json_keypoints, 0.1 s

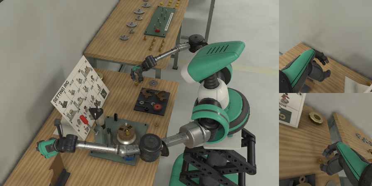R 557 -295 47, 0 0 -100, 87 -49 0, 29, tips 15 25 124, 23 69 125, 6 70 125, -10 40 66, -21 39 59. L 793 430 201, 41 -65 -64, -77 -62 14, 24, tips 15 -28 124, 24 -66 125, 6 -67 125, -10 -40 66, -22 -39 60. Base. Camera 158 1183 1321, 18 -72 -67, -97 -26 1
{"right": {"points": [557.1, -294.8, 166.8, 535.1, -282.9, 46.8, 578.4, -306.9, 46.7], "thumb": [15.2, 24.8, 124.0], "index": [23.5, 69.0, 125.3], "middle": [6.4, 69.6, 124.8], "ring": [-9.7, 39.7, 66.2], "little": [-21.5, 39.5, 59.4]}, "left": {"points": [744.0, 508.6, 277.2, 776.3, 416.6, 203.9, 810.1, 443.7, 197.9], "thumb": [14.9, -27.6, 123.9], "index": [24.0, -65.8, 125.3], "middle": [6.2, -66.8, 125.5], "ring": [-9.8, -40.0, 66.0], "little": [-21.7, -39.4, 59.6]}, "base": [0.0, 0.0, 0.000]}

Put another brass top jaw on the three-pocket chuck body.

{"right": {"points": [557.8, -295.6, 148.5, 536.0, -282.8, 28.6, 579.2, -306.8, 28.4], "thumb": [15.3, 25.4, 123.9], "index": [23.6, 68.6, 125.6], "middle": [6.4, 69.8, 124.9], "ring": [-9.8, 39.6, 66.1], "little": [-20.9, 39.7, 59.5]}, "left": {"points": [743.8, 508.6, 277.3, 776.3, 416.7, 204.0, 809.8, 443.5, 198.1], "thumb": [15.1, -28.2, 124.0], "index": [23.9, -65.3, 125.4], "ring": [-9.8, -39.9, 66.0], "little": [-21.5, -39.5, 59.6]}}
